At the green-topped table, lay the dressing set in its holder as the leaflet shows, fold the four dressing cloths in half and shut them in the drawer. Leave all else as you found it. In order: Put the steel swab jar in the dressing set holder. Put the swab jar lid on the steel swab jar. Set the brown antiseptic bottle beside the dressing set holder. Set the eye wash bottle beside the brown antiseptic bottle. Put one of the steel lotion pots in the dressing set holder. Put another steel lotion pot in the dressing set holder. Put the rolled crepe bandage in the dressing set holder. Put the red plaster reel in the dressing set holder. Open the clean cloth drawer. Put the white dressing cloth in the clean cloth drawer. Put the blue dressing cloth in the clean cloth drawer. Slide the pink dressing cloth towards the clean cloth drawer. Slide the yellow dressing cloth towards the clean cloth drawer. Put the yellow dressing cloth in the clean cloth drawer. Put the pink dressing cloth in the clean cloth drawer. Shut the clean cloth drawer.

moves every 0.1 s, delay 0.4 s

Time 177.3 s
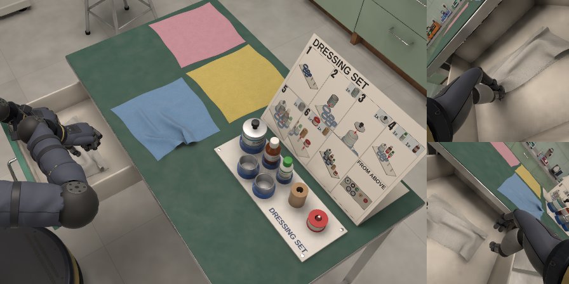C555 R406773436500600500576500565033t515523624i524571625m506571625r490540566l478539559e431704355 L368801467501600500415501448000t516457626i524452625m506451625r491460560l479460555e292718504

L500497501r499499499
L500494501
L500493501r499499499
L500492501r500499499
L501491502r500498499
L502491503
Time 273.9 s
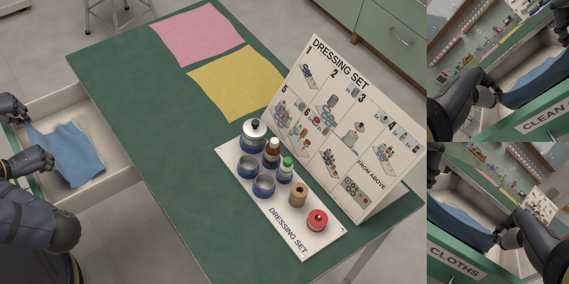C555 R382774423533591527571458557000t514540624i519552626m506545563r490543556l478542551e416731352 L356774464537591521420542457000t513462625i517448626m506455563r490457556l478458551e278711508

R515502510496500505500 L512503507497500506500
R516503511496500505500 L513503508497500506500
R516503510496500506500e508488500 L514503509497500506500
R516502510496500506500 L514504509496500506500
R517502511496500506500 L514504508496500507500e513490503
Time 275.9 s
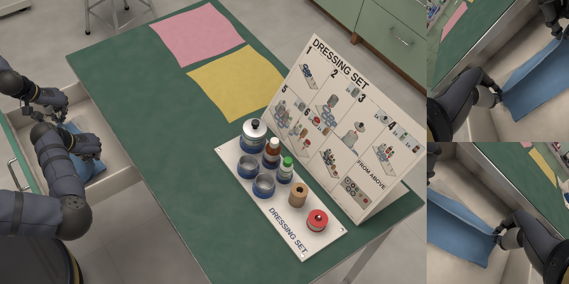C555 R405788438491599493578511562000t513540624i519551626m506545563r490543556l478542551e424718355 L375789477490599495413489453000t513462625i517448626m506455563r490457556l478458551e300701510

L501502500
L500500500500500501500
hold
L500500500
hold
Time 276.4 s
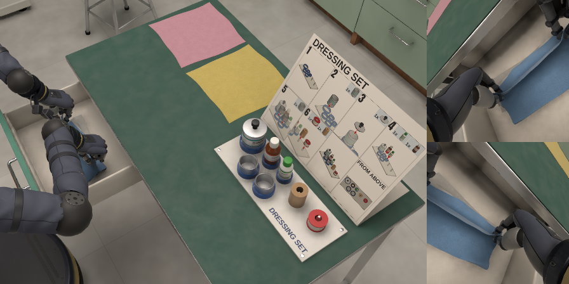C555 R406792439483598487577521561000t513540624i519551626m506545563r490543556l478542551e424718357 L377793477482598491414480453000t513462625i517448626m506455563r490457556l478458551e305699509

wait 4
R499496499501500499500 L499496499500500498500
R498492498502500497500 L497491498501500497500
R496486497503500495500 L495485497503500495500
R494482496504500494500 L495481496504500494500
R492480495505500494500 L493480496503500493500
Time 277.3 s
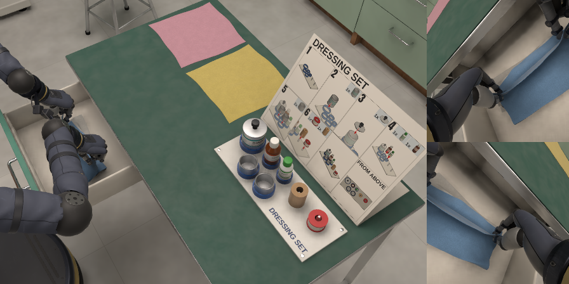C555 R406792439483598487577521561000t513540624i519551626m506545563r490543556l478542551e424718357 L377793477482598491414479453000t513462625i517448626m506455563r490457556l478458551e305700509

R491481494505500494500 L491481495503500493500
R489484492505500494500 L488483492504500493500
R486486491504500494500e501499497 L486485491504500493500e487499502
R484486490504500494500e500500499 L485487490503500493500
R484487490505500494500e499502499 L484488490503500494500
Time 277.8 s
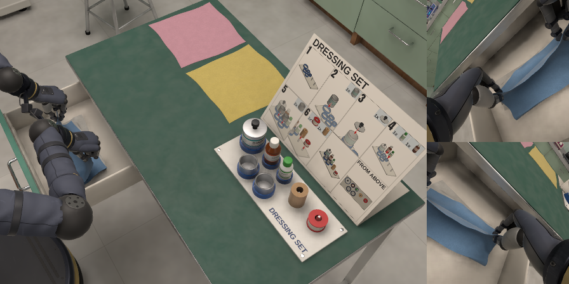C555 R404784438492599494578510562000t513540624i519551626m506545563r490543556l478542551e425717354 L374785476491599495413490453000t513462625i517448626m506455563r490457556l478458551e299698511

R484490490504500494500 L483490490503500494500
R484492490504500494500 L484492490503500494500
R484495490504500495500 L485495490503500494500
R483498489503500496500 L485497490503500495500
R483499489503500496500 L485499490503500495500
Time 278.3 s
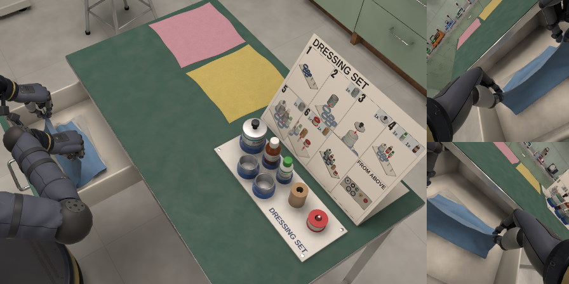C555 R397776433503600503578496562000t513540624i519551626m506545563r490543556l478542551e425718352 L367777471504600502412504452000t513462625i517448626m506455563r490457556l478458551e291698512

R484500490503500496500 L485500490502500495500e493507498
R487501492502500496500 L487502492502500497500
R490503494502500497500 L491503495501500498500
R493505495501500499500e497503501 L494505495
R495506496 L495507497
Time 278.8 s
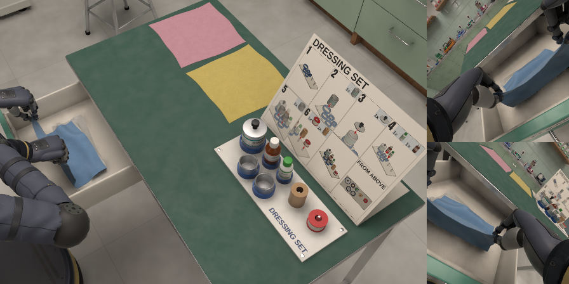C555 R388774427512599510577484561000t513540624i519551626m506545563r490543556l478542551e422723352 L360774466515599508413517453000t513462625i517448626m506455563r490457556l478458551e284703511

R499506499 L498507499
R502506501499500501500 L501506501500500501500
R508504505498500502500 L507504504499500503500
R513503508498500503500 L512503507498500503500
R516502510498500504500 L514502509498500503500
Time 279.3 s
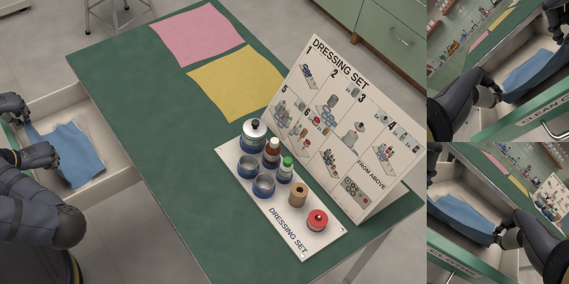C555 R384775424516598513577479561000t513540624i519551626m506545563r490543556l478542551e420726353 L355776463518598510414521453000t513462625i517448626m506455563r490457556l478458551e282706510

R516502510497500504500 L515502510498500504500
R516502510497500503500e507490502 L515502509498500504500
R516503510498500503500e507490502 L515502509499500504500e512492502
R517503511498500503500 L514502509498500504500e512491502
R516503510497500504500 L515503509498500504500
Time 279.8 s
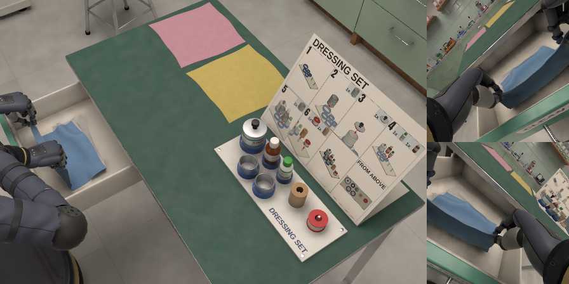C555 R388778427512599510577484561000t513540624i519551626m506545563r490543556l478542551e421724351 L359778466514599508413516453000t513462625i517448626m506455563r490457556l478458551e285705510

R514505509497500505500 L514506509498500505500
R513508509496500505500 L513508509497500506500
R513510508496500505500 L513509508496500506500
R513510508496500506500 L512510508497500506500
R512511508495500507500 L512511508497500507500
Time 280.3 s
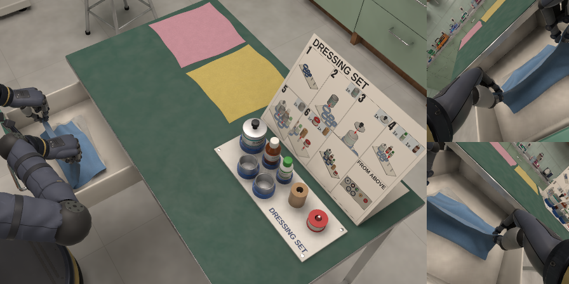C555 R397780433506600504578493562000t513540624i519551626m506545563r490543556l478542551e424719352 L367780471507600504412508452000t513462625i517448626m506455563r490457556l478458551e291701511

R511511507495500506500 L511511508496500507500
R510511506495500506500 L510512506496500507500e516495498
R508512505495500506500 L508512505497500507500
R507511505496500506500e500497507 L507511504497500507500
R506510504496500506500 L505510504497500507500
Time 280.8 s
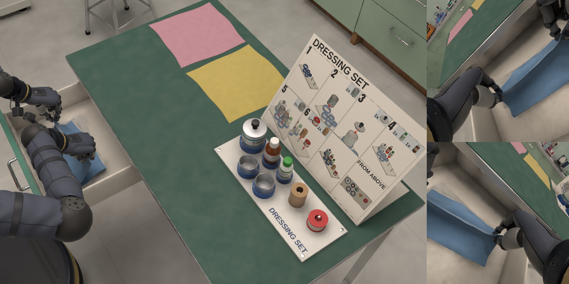C555 R403785437495600496578507562000t513540624i519551626m506545563r490543556l478542551e425718354 L373785475494600498412494452000t513462625i517448626m506455563r490457556l478458551e298699511

R505507503497500504500 L504508503497500505500
R503505502498500503500 L503506502498500503500
hold
hold
R500500500
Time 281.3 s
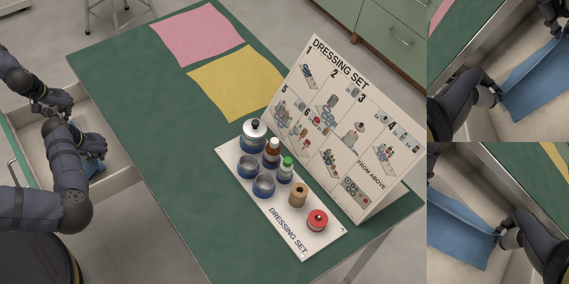C555 R407791440484598487577521561000t513540624i519551626m506545563r490543556l478542551e425717358 L377792478481598490414479453000t513462625i517448626m506455563r490457556l478458551e306698509

L500500500
hold
hold
hold
hold
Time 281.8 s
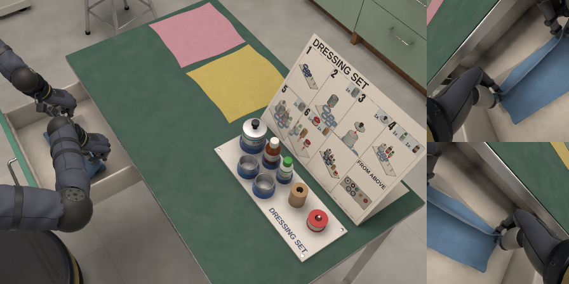C555 R408792440481597485576524560000t513540624i519551626m506545563r490543556l478542551e424717359 L378793478479597489415476454000t512462625i517448626m506455563r490457556l478458551e307698509

hold
hold
hold
hold
hold
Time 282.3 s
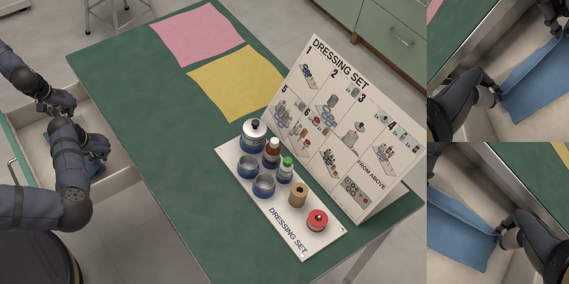C555 R408793440481597485576524560000t513540624i519551626m506545563r490543556l478542551e424717359 L378793478479597489415476454000t512462624i517449626m506455563r490457556l478458551e307698509

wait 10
R501500500 L501501500500500501500
R501501501 L502502501499500502500
R502502501 L503503502498500504500
R502502501 L504503503498500505500
R503502501 L505503503498500505500
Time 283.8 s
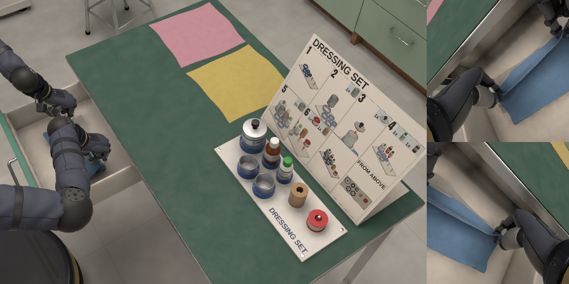C555 R408793440481597485576524560000t513540624i519551626m506545563r490543556l478542551e424717359 L378793478479597489415476454000t511461624i517449626m506455563r490457556l478458551e307698509

R503502502 L505503503497500505500
R502502501 L504502503498500504500
R501501501 L503501502499500502500
hold
hold
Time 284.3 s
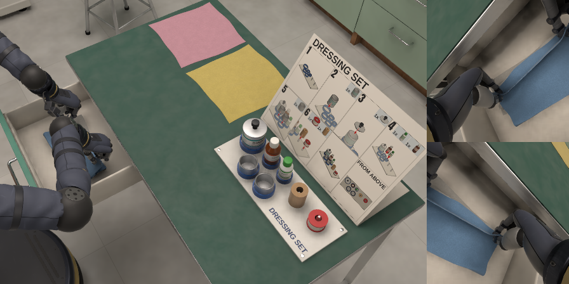C555 R409794441481597485576524560000t513540624i519551626m506545563r490543556l478542551e424717359 L379795479471595485417468455000t511461624i517449626m506455563r490457556l478458551e311698507

hold
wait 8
Rt504515495i501485494m500500501 Lt505484494i503515494m500500501
Rt503502498i499499498m500499504r500498504l500500502 L500500500500500499500t504496498i500502498m500501504r500501502l501501503
R501499500501500499500t502485500i495516500m500499506r500496505l501497505 L501499500501500498500t503513500i496481501m500499507r500502507l501503505
R501499500501500498500t502478501i493520500m500498508r500497509l501498508 L501499500501500498500t503521501i494476501m500501510r500503508l501502507
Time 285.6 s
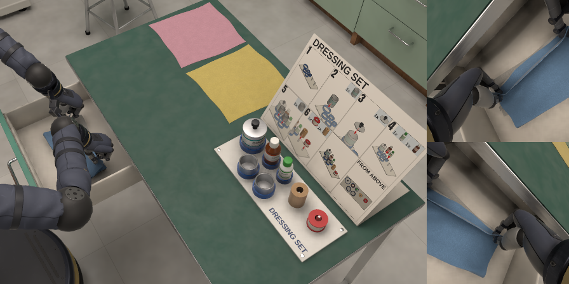C555 R409794441481597485576524560000t513540624i519551626m506545563r490543556l478542551e424717359 L380795480469594483418465455000t511461624i517449625m506455563r490457556l478458551e313698507

R500499500501500498500t503476501i495525500m500499508l501498506 L501499501501501498500t504523501i496475499
R500499501501500498500t500488501i497513500 L501499501502500497500t501512500i499489499r500501504l500500504
R501499501501500498500t500496500i499506500m500500502 L501499501502500497500t500504500m500500502l500500502
R501499500501500499500m500501501r500500501l500500501 L501499501501500497500i500501500
R501499500502500499500t500501500 L501499500501500497500i500501500
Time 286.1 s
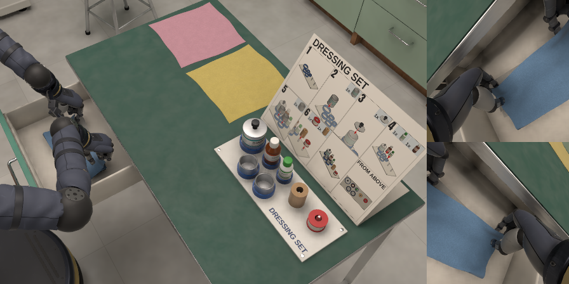C555 R410794441483597486576522561013t515526624i517565625m506543570r490540563l479539557e424717359 L381795480471594484417467455015t514474624i516432626m506456571r490460563l479461557e313698507

R501499500502500498500 L501499500502500497500e500498501
R500499500 L501499501502500497500
R500499501501500498500 L501499501501500498500
L501499501501500498500
R500499500501500499500 L501499500501500497500
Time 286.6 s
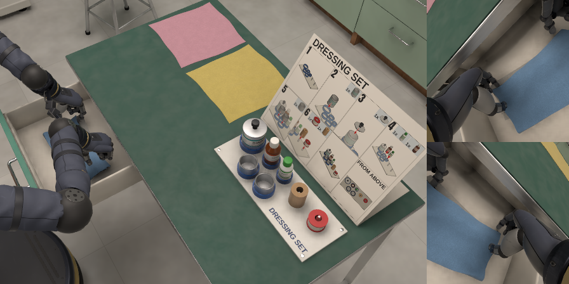C555 R410793442486598489577518561026t515519624i515575625m506544574r490540566l479539560e424718358 L382795480476596487415473454026t515481624i515425625m506456574r490460566l479461559e311698507

R501499500501500499500 L501499500501500498500
R500500500501500499500 L500499500501500499500
R500500500
hold
hold
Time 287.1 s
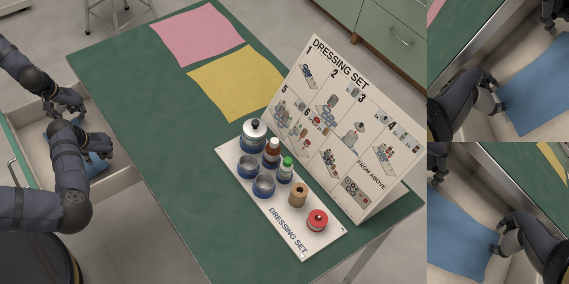C555 R411793442488599490577515561026t515519625i515575625m506544574r490540566l479539560e424718358 L382794481481598489414478453026t515481624i515425625m506456574r490460566l479461559e310698508

hold
R499496499500500499500t500491500i500508500 L500496500501500499500t500509500i500491500
R497490498501500499500t500483500i500517500 L499490499501500497500t500517500i500483500
R495482497502500498500t500476500i500524500e505491496 L496481498502500495500t500523500i500476500
R494474496502500497500t500478499i500521499 L494473497503500494500t500523499i500478499
R494468497503500496500t500484498i500513498 L494467497503500494500t500516498
R493466497503500496500i500506498 L495465498503500495500i500494498
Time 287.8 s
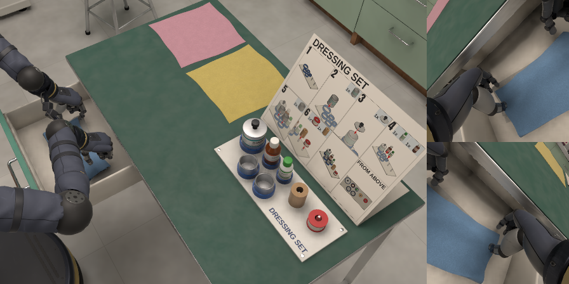C555 R411792442489599491578514562027t515518625i515576625m506544574r490540566l479539560e424718358 L382794481482598491414480453028t515483625i515424625m506456574r490460566l479461559e310698508

R495464499 L497463500502500496500e488483506
R497464501501500499500i500504499 L498462502502500497500e490478506
R498464504500499499500 L499462504501500497500i500499500e490477505
R499465506500499499500 L501464507501500498500
R504470512e505483510 L505470513
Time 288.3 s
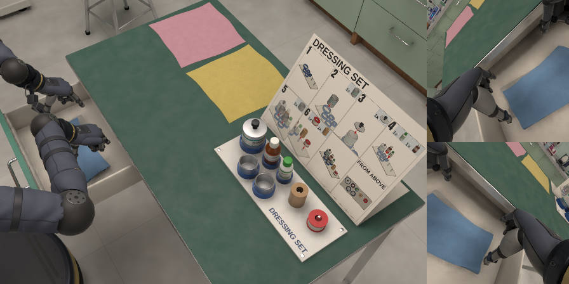C555 R408778440495600496578506562069t515489623i515602625m506544574r490540566l479539560e427713355 L380779480492600496413491452070t515511623i515396624m506456574r490460566l479461559e302693511

R510477518500498500500 L510477519
R517486525500496500500 L516486528500499500500
R521494531500495500500 L521494534500498500500
R524499534500495500500 L525498538500498500500
R525500536501495500500e497493520 L526499540500498500500e511496498
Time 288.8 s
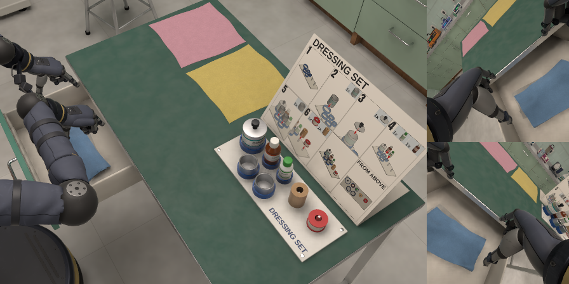C555 R408759443497600498578504563071t515488623i515604624m506544574r490540566l479539560e430705358 L381759484497600499412496452072t515512623i515394624m506456574r490460566l479461559e296682514

R526499536501495500500 L525500540e515495497
R526499536500495499500 L525499540501498499500
R526500536501495499500 L525499540
R526500536501495500500 L525500541500498500500
R526501536501495500500 L525500540500498500500
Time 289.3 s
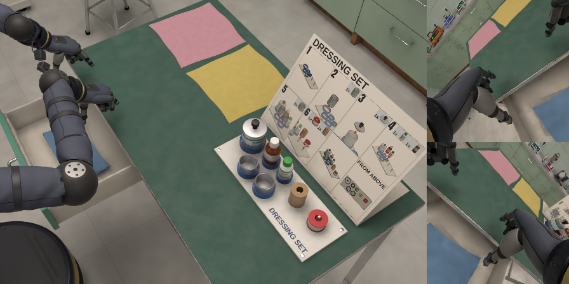C555 R419756460497600497572504569071t515488623i515604624m506544574r490540566l479539560e429701368 L392755502496600498414496450072t515512623i515394624m506456574r490460566l479461559e299679513

R525501536501494500500 L525500539
R524500533501495499500 L523500537501498499500
R521500529501496499500 L520500533e525509489
R515500522501497499500e483493526 L514499524500499500500e521505491
R510500513500498499500e487494518 L509499515500499500500
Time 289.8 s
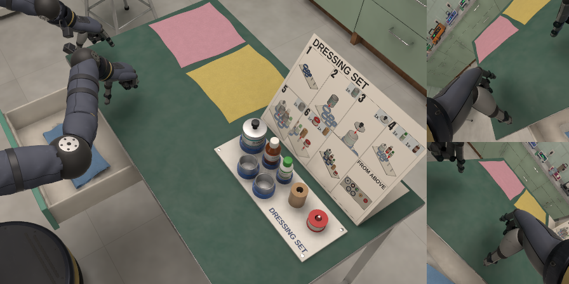C555 R433755480497600497565505576071t515488623i515604624m506544574r490540566l479539560e423699382 L405755525496600498415496447072t515512623i515394624m506456574r490460566l479461559e309680511

R505499506 L504500507
L501500501
hold
hold
L500500500
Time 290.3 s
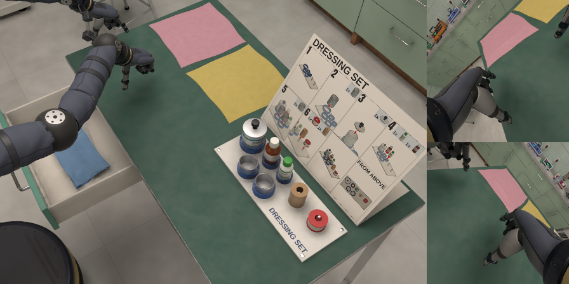C555 R442755494498600496559504580071t515488623i515604624m506544574r490540566l479539560e414696397 L414755540497600497416496445072t515512623i515394624m506456574r490460566l479461559e321684506

hold
B501500500
B508500500
B522500500
B536500500
B546500500
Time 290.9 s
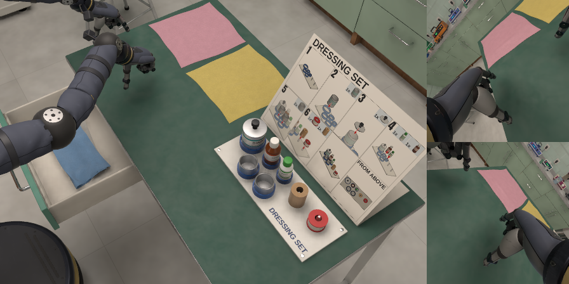C555 R442755495498600497559504580071t515488623i515604624m506544574r490540566l479539560e413697398 L415755540497600498417496445072t515512623i515394624m506456574r490460566l479461559e322685505

B550500500
B547500500
B539500500
B526500500
B511500500
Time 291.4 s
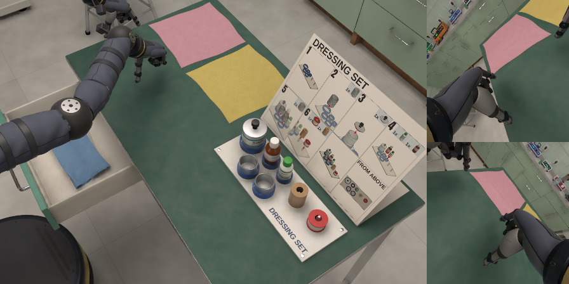C555 R453755503498600497559504580071t515488623i515604624m506544574r490540566l479539560e424697406 L426755549497600498417497445072t515512623i515394624m506456574r490460566l479461559e333685514

hold
hold
hold
hold
hold
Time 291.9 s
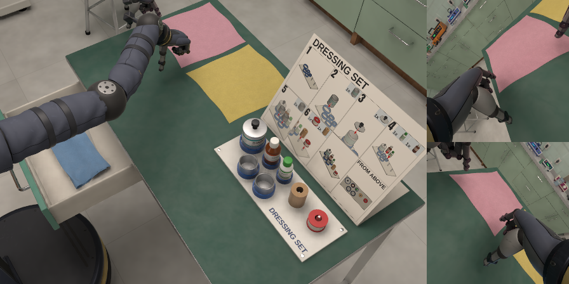C555 R468756515498600496559504580071t515488623i515604624m506544574r490540566l479539560e438697417 L440756561497600498417496445072t515512623i515394624m506456574r490460566l479461559e346685525

hold
hold
hold
hold
hold
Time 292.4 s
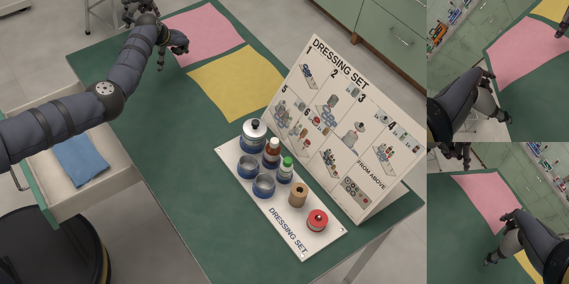C555 R467756514498600497559504580071t515488623i515604624m506544574r490540566l479539560e438697417 L440756560497600498417496445072t515512623i515394624m506456574r490460566l479461559e346685525

hold
hold
hold
hold
hold
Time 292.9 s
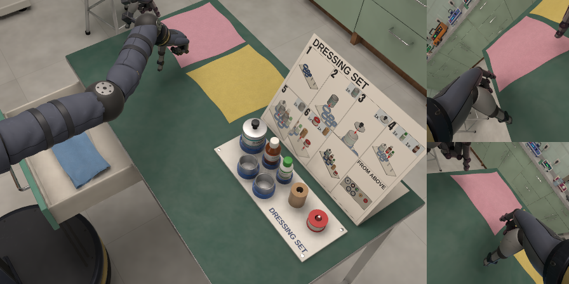C555 R467756514498600497559504580071t515488623i515604624m506544574r490540566l479539560e438697417 L439755560497600498417496445072t515512623i515394624m506456574r490460566l479461559e346685525

hold
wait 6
R501502500 L500502500
R502506500 L500506500
R502510499 L501511499
R503513499 L502513499
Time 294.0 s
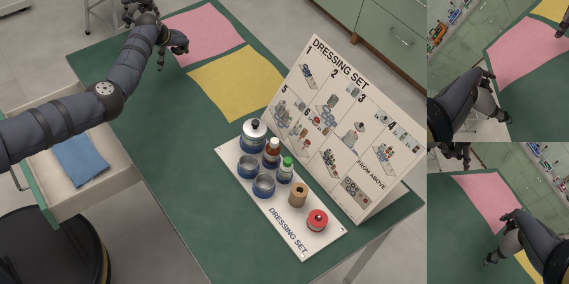C555 R467755514498600497559504580071t515488623i515604624m506544574r490540566l479539560e438697417 L439755560497600498417496445072t515512623i515394624m506456574r490460566l479461559e346685525

R504513499 L501513500
R503512500501500500500 L501512500
R501509500 L500510500
R500507500 L500507500
R500506500 L500505500
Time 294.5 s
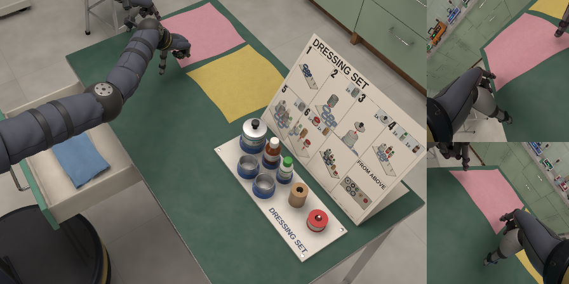C555 R468760514498600497559504580071t515488623i515604624m506544574r490540566l479539560e436698418 L440760560497600498417496445072t515512623i515394624m506456574r490460566l479461559e347687524

R500505500 L500505499
R500504500 L500504500
R500503499 L500503500
Ri500502499
hold
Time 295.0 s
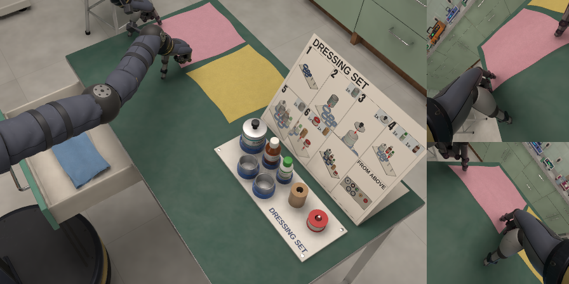C555 R469765514498600497559503580071t515488623i515604624m506544574r490540566l479539560e435701419 L440764560497600498417496445072t515512623i515394624m506456574r490460566l479461559e349690523

Li501500500
hold
Ri501503499
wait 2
R500502499i501503499 L499502500
R499502499i501503499 L498502499i501501500
